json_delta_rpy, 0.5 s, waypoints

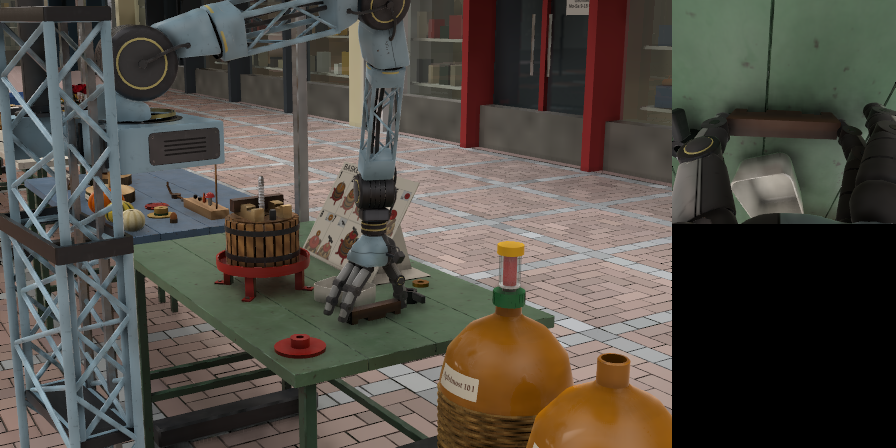R 637 28 32, 0 0 -100, -100 3 0, 139, tips 0 -83 179, 30 108 169, 0 79 181, -30 108 169. Camera -624 -1579 707, 57 79 -23, 81 -58 -1

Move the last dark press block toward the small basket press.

{"arm": {"position": {"x": -0.7, "y": 0.6, "z": 17.9}, "rotation": {"roll": -0.1, "pitch": -0.2, "yaw": -0.4}, "grip": 0.81, "thumb": {"thumb_x": 0.0, "thumb_y": 22.4, "thumb_z": 4.5}, "index": {"index_x": 0.0, "index_y": -12.4, "index_z": 6.9}, "middle": {"middle_x": 0.0, "middle_y": -40.6, "middle_z": 3.3}, "ring": {"ring_x": 0.0, "ring_y": -12.2, "ring_z": 6.6}}}
